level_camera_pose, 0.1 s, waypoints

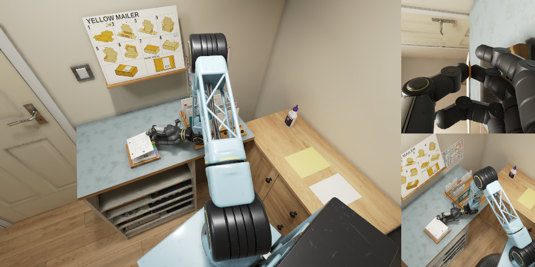R -273 812 697, -97 18 16, 18 98 4, 0, tips 0 -9 175, 30 19 178, 0 11 175, -30 -25 119. Camera 907, 0 76 65, 100 0 0
R432703424403518516518598504000t500500500i500500500m500500500r500500500

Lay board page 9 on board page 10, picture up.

R431705424404524516525597506000t500514494m500478488
